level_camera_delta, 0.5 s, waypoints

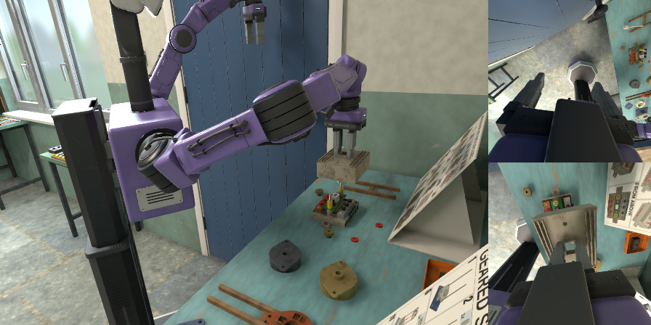R 246 329 833, 0 100 -1, 82 0 -58, 24. L 39 40 1317, 0 100 0, 34 0 -94, 94. Base. Camera 543, -3 37 93, 100 8 0

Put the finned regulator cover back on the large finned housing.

R490584535501500500476 L499500500 B500500500
